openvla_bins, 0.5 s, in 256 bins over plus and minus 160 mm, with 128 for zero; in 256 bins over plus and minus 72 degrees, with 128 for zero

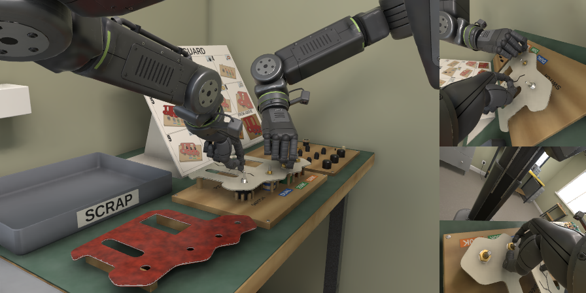R 127 43 769, 0 98 20, 11 20 -97, 9, tips 14 24 90, 15 55 90, 5 36 59, -8 33 53, -18 33 48. L 3 51 713, -9 92 37, -52 27 -81, 0, tips 27 -66 80, 24 -93 102, 5 -33 54, -8 -32 50, -19 -32 46. Base. Camera 273, 1 -96 -26

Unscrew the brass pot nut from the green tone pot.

128 127 130 128 220 153 29 128 127 128 128 128 129 128 129 129 128 128 128 129 128 129 128 128 128 128 128 128 1 128 128 128 128 129 128 128 128 128 128 128 128 128 128 128 128 128 128
